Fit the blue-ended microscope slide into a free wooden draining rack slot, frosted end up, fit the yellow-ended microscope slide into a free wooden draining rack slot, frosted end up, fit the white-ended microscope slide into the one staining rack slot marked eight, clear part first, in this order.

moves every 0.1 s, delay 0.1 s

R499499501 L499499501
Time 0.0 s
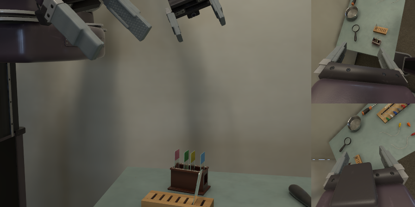C508 R489498377568568473445524420094e440392411 L526489472524571433407537506094e475391520

L500500501
L500504499501498502500
L500510497502496506500
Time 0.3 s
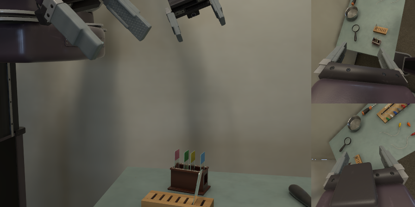C508 R489498377568568473445525420094e440392411 L526489472524571433407537506094e475391520

L501517495504494509500e510507492
Re499501501 L502524493506491511500e511512488
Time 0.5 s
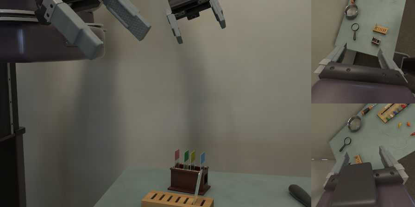C508 R489498378568568473445524420094e440392411 L526490472523572434406535505094e477392519

L502530491508488513500
L503534490509484514500
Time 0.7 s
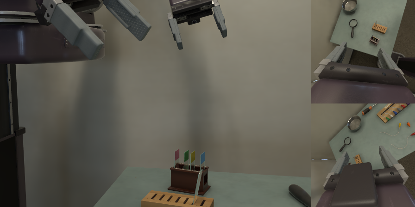C508 R489498378568568473445524420094e440393412 L527496470520577439403525500094e479394517

L503539488510481513500
R500500500 L503541486511479511500
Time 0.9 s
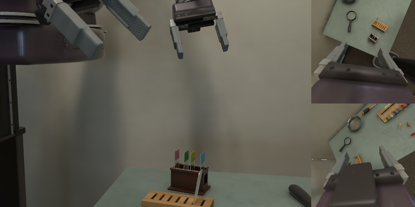C508 R489498378568568473445524420094e440392412 L527503467518583446402515490094e484397512

L504542483511476508500
L504541481509474504500
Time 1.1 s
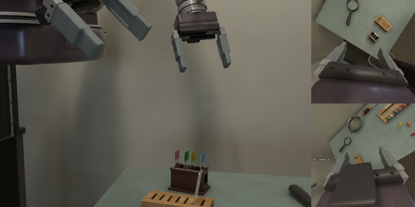C508 R489498377568568473445524420094e440393412 L528513464517588456403507476094e489401505

L502540479507473501500
L501536477504473497500
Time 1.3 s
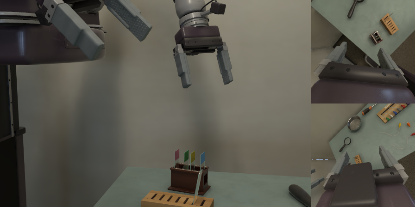C508 R490498377568568473445524420094e440393412 L530522460521592466409505459094e491408498

L499532475501474494500
Re500500500 L497527474497475493500e483536476
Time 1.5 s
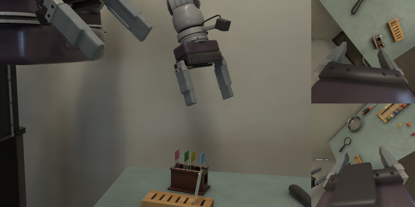C508 R490498377568568473445524420094e440393412 L530530455528592474419508442094e489416492

L495523475493478492500e492525470
Re501498497 L495524468489477490500e491528467
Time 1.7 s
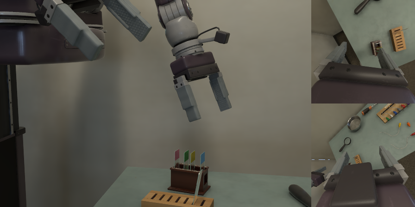C508 R489498377568568473445525420094e440393412 L530535451535591479429511430094e484424490

Re502499495 L493523463485478489500e484533472
Re502499495 L492513470486485491500e483526484
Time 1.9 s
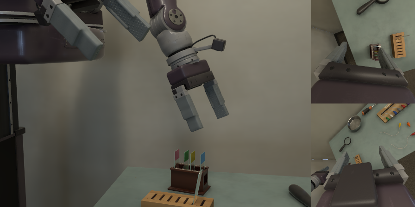C508 R489498378568568473445524420094e440393412 L529541446543588481441511420094e483430483

Re501500497 L491508482489490494500e486519492
L493504489491493496500
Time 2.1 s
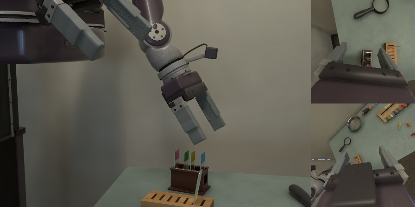C508 R489498377568568473445525420094e441392411 L528544438551583478452506413094e480435479

L495502494494496498500
L498501497497498499500
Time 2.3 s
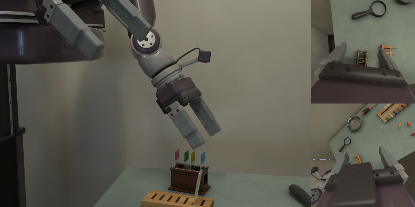C508 R489498377568568473445524420094e441392411 L526545436555580475457502410094e477438478

hold
hold
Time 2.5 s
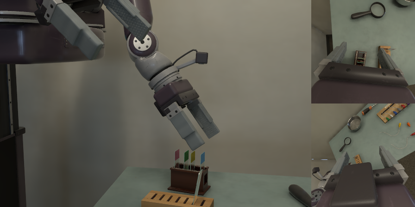C508 R489498377568568473445524420094e441392411 L525545435556579475458500409094e476439477

hold
hold
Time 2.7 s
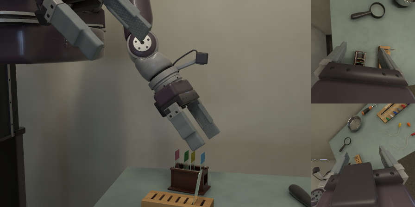C508 R489498377568568473445524420094e441392410 L526546434556579474459500409094e476439477

hold
L499499502
L499499503
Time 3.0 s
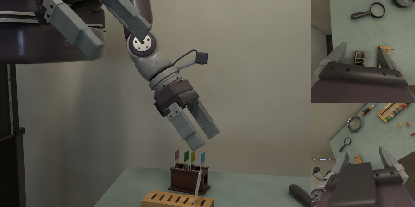C508 R489498377568568473445525420094e441392411 L526545435556579474458500409094e476439478

hold
hold
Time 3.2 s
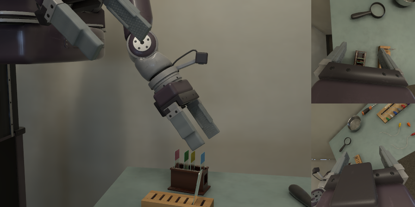C508 R489498377568568473445525420094e441392411 L525545435556579474458500409094e476439478

hold
L500508501500500500460
L500517500500500500460
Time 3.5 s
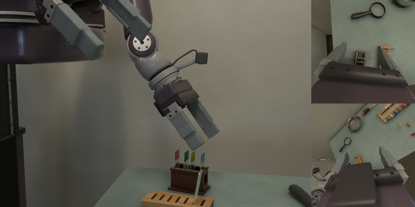C508 R489498377568568473445525420094e441392411 L525545435556579474458500409094e476439478

L500520501500500499460
L499517501
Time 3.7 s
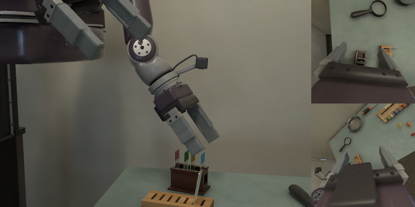C508 R489498377568568473445524420094e441392411 L526549435556579475458500409094e477442477

L499511501500500500460
L499504501500500500479
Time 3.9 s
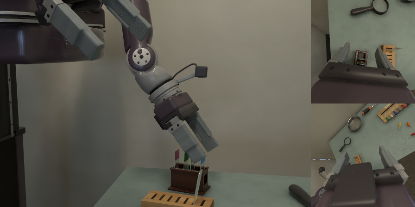C508 R489498377568568473445524420094e441392411 L526553435556579475459501409061e477446476

L500500501499500500500
hold
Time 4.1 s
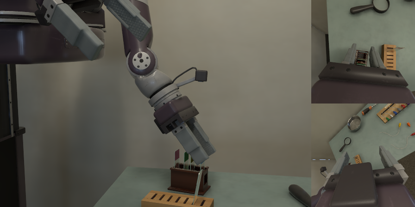C508 R489498377568568473445524420094e441392411 L526554435556579475459501409040e477447476

hold
hold
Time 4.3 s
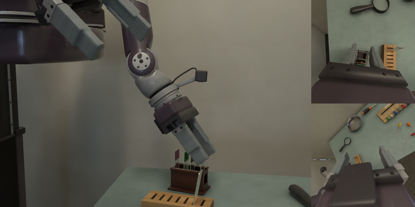C508 R489498377568568473445525420094e441392411 L526554435556579475459500409040e477447476

L499499501500500500495
hold
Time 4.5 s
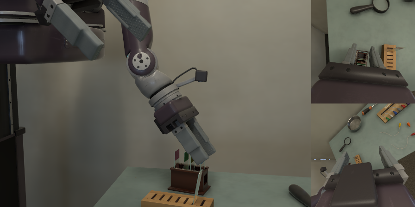C508 R489498377568568473445525420094e441392411 L526554435556579474459500409040e477447476

L500499501500500500495
L500499501
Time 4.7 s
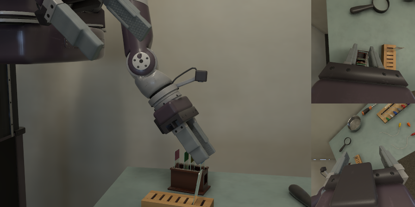C508 R489498377568568473445525420094e441392411 L526554435556579475459500409035e477447476

L499499501500500500495
L499499501
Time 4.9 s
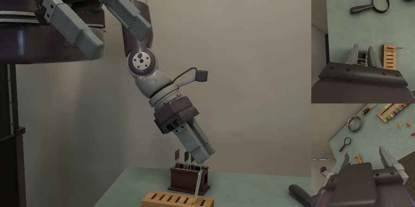C508 R489498377568568473445525420094e441392411 L526554435556579475459500409030e477447476

L500499501500500500495
hold
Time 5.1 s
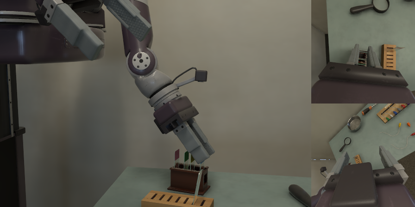C508 R489498377568568473445525420094e441392411 L526554435556579475459500409026e477447476

L500497501
L499492501
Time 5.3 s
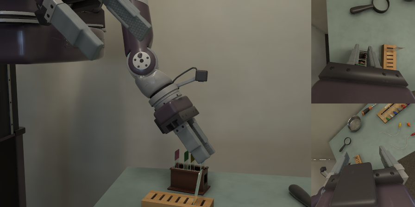C508 R489498377568568473445525420094e441392411 L526554435556579475459500409025e477447476

L499486501
L499482501
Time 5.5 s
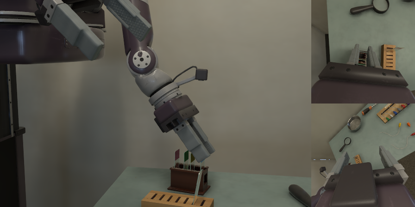C508 R489498377568568473445525420094e441392411 L526553435556579475459500409025e477446476

L500481501
L500481501
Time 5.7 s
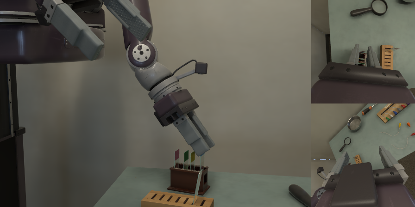C508 R489498377568568473445525420094e441392410 L525549435556579474458500409025e477443477

L500476500500499499500
L499468499500498499500
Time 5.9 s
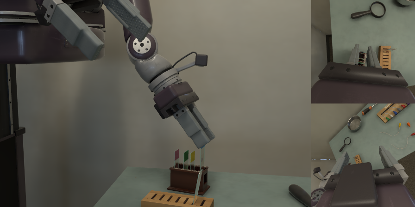C508 R489498377568568473445525420094e441392410 L526545435556579474458500409025e476439478

L494465491500497499500
L485471478500498499500
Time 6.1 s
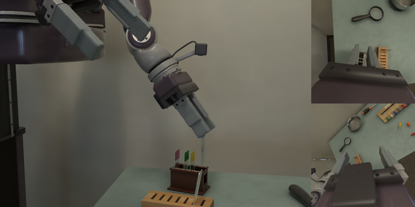C508 R489498377568568473445525420094e441392410 L525539434557578475459500409025e475434478

L477482466500499500500
L473494459500499502500
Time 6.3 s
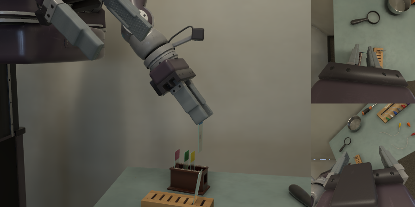C508 R489498377568568473445524420094e441392410 L524534432558578476461500408025e473429476

L473506460501499505500
L475517467501499506500
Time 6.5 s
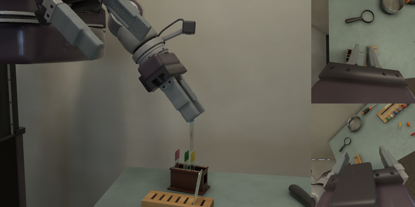C508 R489498377568568473445524420094e441392410 L517531422557579477462500407025e470429471

L479525478502498507500
L485529490503497508500
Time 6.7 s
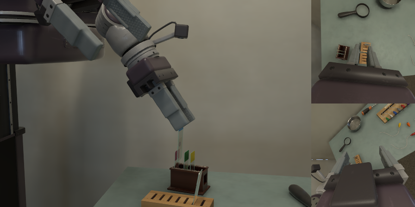C508 R489498377568568473445524420094e441392411 L513533415555581478463500407025e468432465

L491527497503497507500
R500499502 L495521501
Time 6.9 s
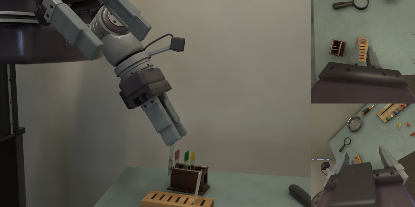C508 R489498377568568473445524420094e441392411 L508541411550585482465500406025e468436460

L497512502
L499505502
